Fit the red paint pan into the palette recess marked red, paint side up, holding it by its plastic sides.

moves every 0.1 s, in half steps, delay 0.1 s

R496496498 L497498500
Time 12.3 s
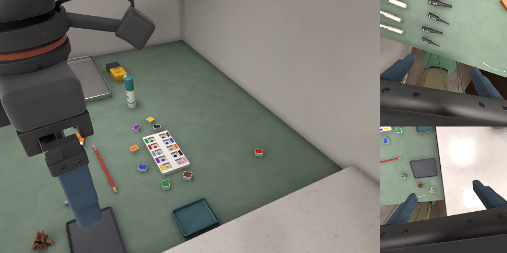C538 R463556300500600500555500416110e413474187 L367583404500600500554500416110e349422470

R494500500503500495500
R494508505509500486500e491522490
R494512511512500481500e488500489
R492516515514500474500e489480497
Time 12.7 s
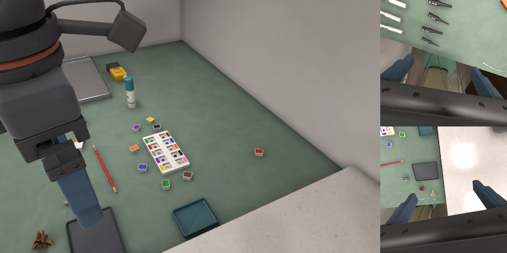C538 R463558302508600506555501416110e410476185 L367583404500600500554500416110e349422470

R489526523519500470500e486496491
R491526529516500475500
R503510524506504489500
R513502518501506499500
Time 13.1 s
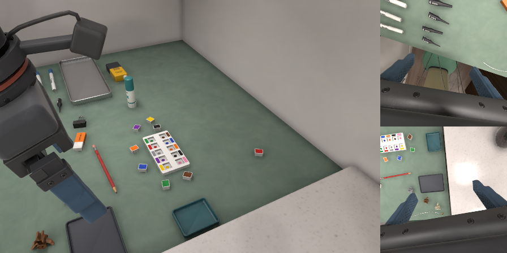C538 R463562307523596514554500416110e409479184 L367582404500600500555500416110e349422470

R516500512501506501500e507676502
R517500517500508503496e508704512 L497498500
R520500522500508503500
R524496533499506501500
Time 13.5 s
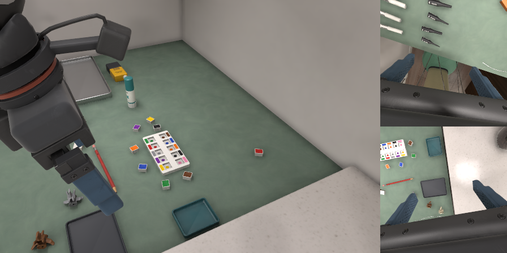C538 R468563311522597514549501413106e411511185 L367583404500600500554500416110e349422470

R526498536499506501500
R529498536499506501493
R541504543500510503500 L496500501
R555508558498512504493
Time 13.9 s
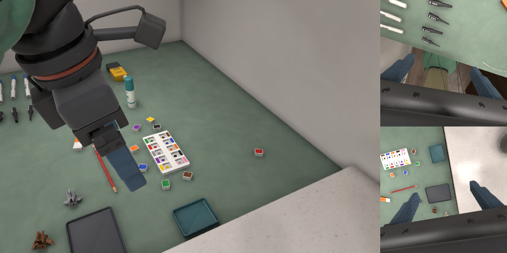C538 R475564319520597512544502410099e418534198 L367583404500600500555500416110e348422470

R564510569497514505500
R567514572498516507492
R570518572500518506500
R570520572498518504492
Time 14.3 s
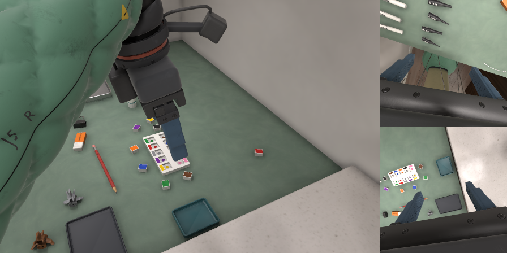C538 R490568334516598509534503406084e429551221 L367583404500600500554500416110e349422470

R565522570498516504500e547536610
R567526572498516507492e551508596
R567530566498518507500e547500592
R569534565498518504492
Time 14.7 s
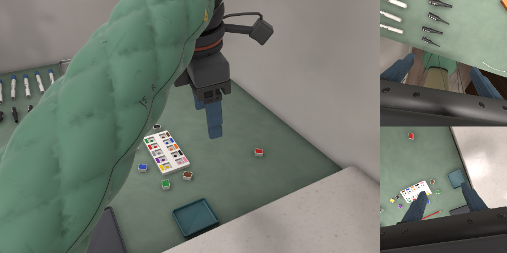C538 R505574349512599505522502402068e439555241 L367583404500600500554500416110e349422470

R564542566498518504500
R564544566500518506493
R563550565500518506500
R562554560498518504493
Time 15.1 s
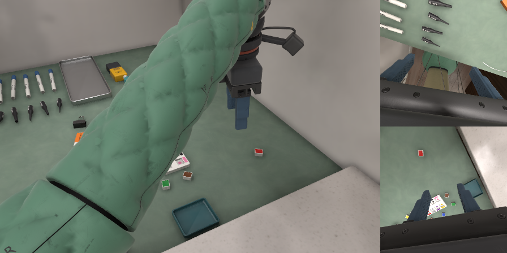C538 R519584364507600503509502400053e444559262 L367583404500600500554500416110e349422470

R555562556498518504500
R552568553498516504500
R546574545498514504500
R539578538500516503500
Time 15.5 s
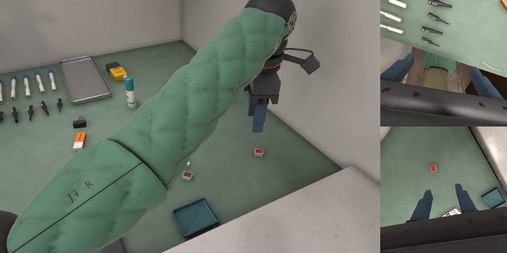C538 R531598376502600500497500400046e446561281 L367583404500600500554500416110e349422470

R527572524500514503500
R515566514500512503497e498504555
R507548505500508500497
R503532500
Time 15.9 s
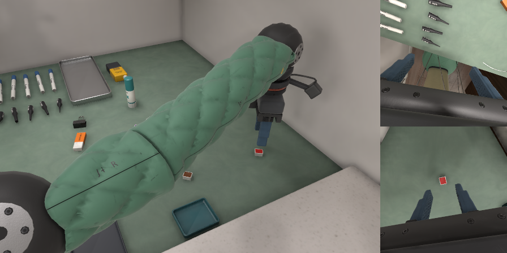C538 R535612380500600500489500401043e445563289 L367583404500600500555500416110e349422469

R499516499
R497506497
R497500500500500500500
hold
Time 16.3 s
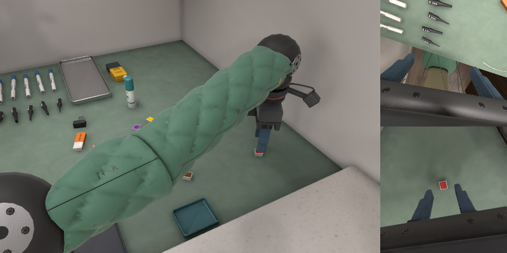C538 R535615380500600500489500401043e445563290 L367583404500600500554500416110e349422470

hold
hold
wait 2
R493492498
hold
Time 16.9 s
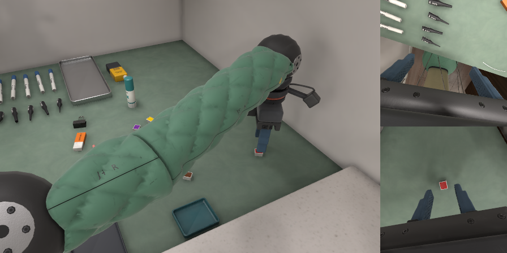C538 R535615380500600500489500401043e445563290 L367583404500600500554500416110e349422470

hold
hold
R501504501500500500492
R501514501
R501520501
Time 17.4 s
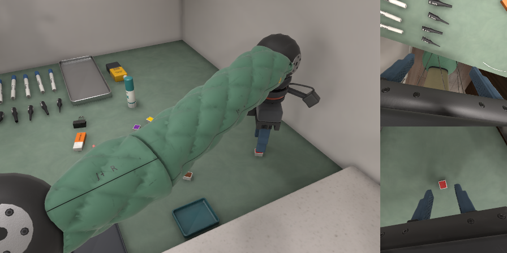C538 R535616380500600500489500401036e445564290 L367583404500600500554500416110e349422470

R499520501500500500495
R496518501
R496514501500500500492
R497508500
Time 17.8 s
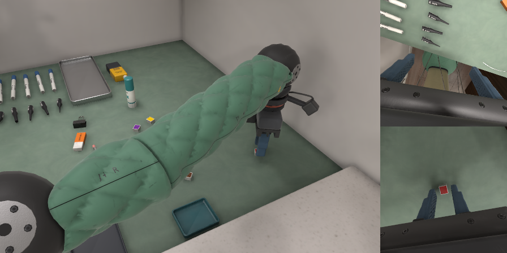C538 R536621380499600500489500401023e444565291 L367583404500600500554500416110e349422470

R497502500
R497498500
R499496501501500499492
hold
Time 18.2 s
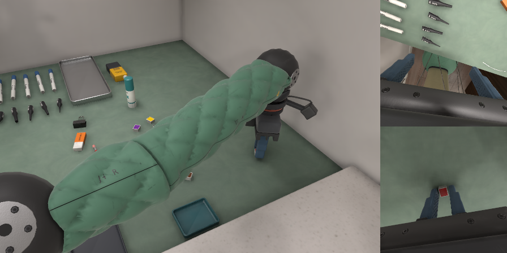C538 R536622380499600500489500401016e444565292 L367583404500600500554500416110e349422470

R497496500500500500493
hold
hold
hold
R494490500500496500500
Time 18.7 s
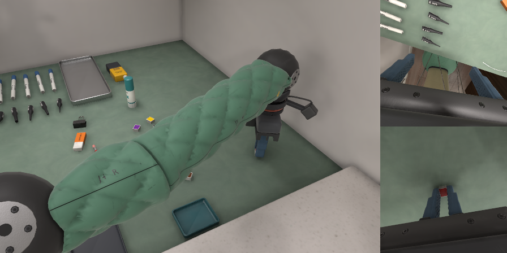C538 R536622380500600500489500401015e444565292 L367583404500600500554500416110e349422470

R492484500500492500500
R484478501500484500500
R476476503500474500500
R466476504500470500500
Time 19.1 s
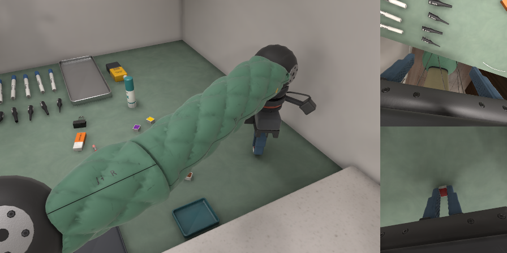C538 R533619380500600500501500400015e444565289 L367583404500600500554500416110e349422470

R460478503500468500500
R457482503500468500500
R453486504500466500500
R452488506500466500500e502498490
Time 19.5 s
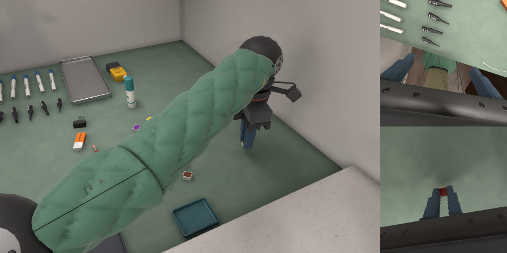C538 R524616381500600500525500403015e443566283 L367583404500600500554500416110e349422470

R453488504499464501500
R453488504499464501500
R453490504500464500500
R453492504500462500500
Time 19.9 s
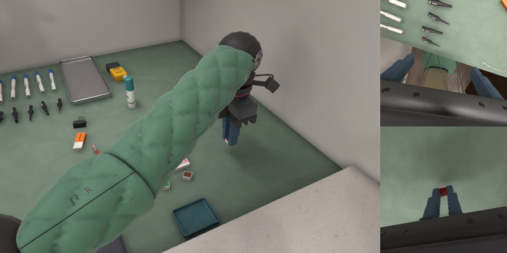C538 R515614382500600500550499413015e443566277 L367583404500600500554500416110e349422470

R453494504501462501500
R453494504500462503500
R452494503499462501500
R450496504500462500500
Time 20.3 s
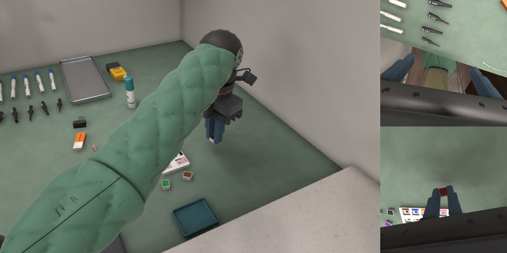C538 R505613383500600499572500431015e442566273 L367583404500600500554500416110e349422470

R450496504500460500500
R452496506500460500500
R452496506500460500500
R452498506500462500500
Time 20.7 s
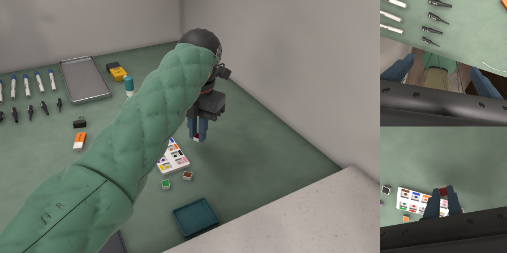C538 R495613383500600500589500455015e442566269 L367583404500600500554500416110e349422470

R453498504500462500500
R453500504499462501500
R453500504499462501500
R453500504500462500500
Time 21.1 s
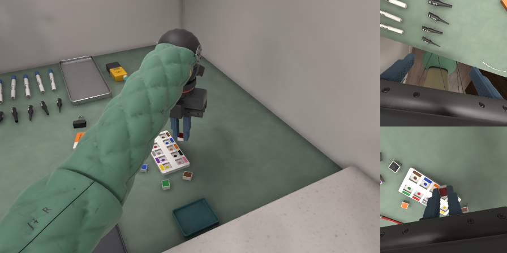C538 R486614384500600499598500481015e441565266 L367583404500600500554500416110e349422470

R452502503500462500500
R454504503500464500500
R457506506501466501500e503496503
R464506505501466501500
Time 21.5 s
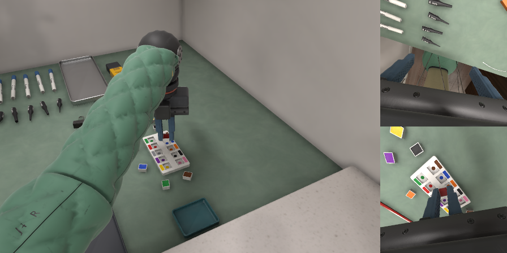C538 R477615385500600500600500508015e441564264 L367583404500600500554500416110e349422470

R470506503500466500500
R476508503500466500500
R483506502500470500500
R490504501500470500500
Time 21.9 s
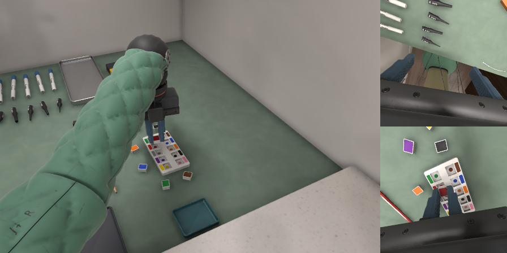C538 R472618386500600500595500532015e441563263 L367583404500600500554500416110e349422470

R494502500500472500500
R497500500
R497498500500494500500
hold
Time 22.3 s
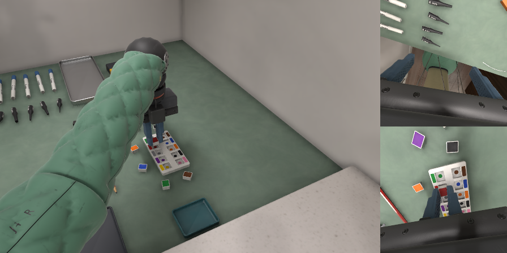C538 R472618385500600500590500544015e442563263 L367583404500600500554500416110e349422470

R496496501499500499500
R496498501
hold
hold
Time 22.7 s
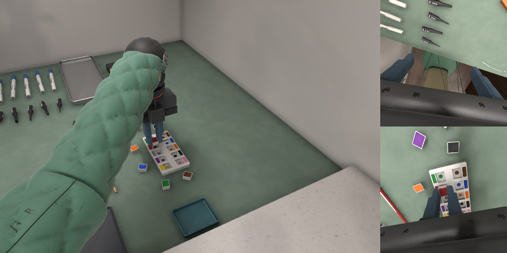C538 R472619386500600499590500544015e442563263 L367583404500600500554500416110e349422470

hold
R499496501
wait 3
R499498499
R499500496
R499502496
R499502499500498500500
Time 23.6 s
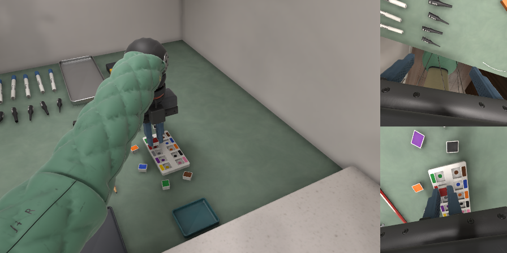C538 R472619385500600499590500544015e442563262 L367583404500600500554500416110e349422470

R497502500
R496502501500500500500
R496502501
R499502501
